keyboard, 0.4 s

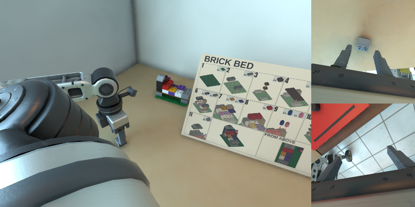R 583 285 -320, 0 100 0, 58 0 -81, 110. L -128 418 327, 0 100 0, 61 0 -79, 53. Base. Head 54 40. Camera 469, 0 65 76, 100 0 0

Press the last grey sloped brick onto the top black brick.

L> f21 w1
